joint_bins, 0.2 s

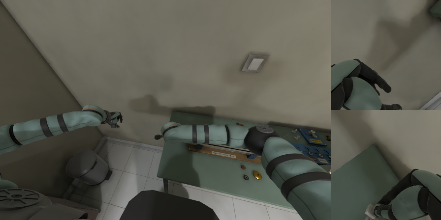R joints 74 17 -85 93 67 -113 132, 460 22 99, 5 -18 -98, 100 -6 6, 0, tips 12 35 105, 14 45 106, 6 37 53. L joints 23 83 -37 119 60 -61 74, 442 362 141, 0 -1 -100, -100 -4 0, 13, tips 12 -21 104, 13 -58 105, 5 -37 62. Torso joints 296. Base. Head 11 41. Camera 114 20 647, 69 15 -71, 20 -98 -1

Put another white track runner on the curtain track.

122 120 124 116 120 129 134 0 128 128 128 128 128 128 128 128 128 128 128 128 128 128 128 128 43 128 128 128 128 128 128 128 128 128 128 128 128 128 128 128
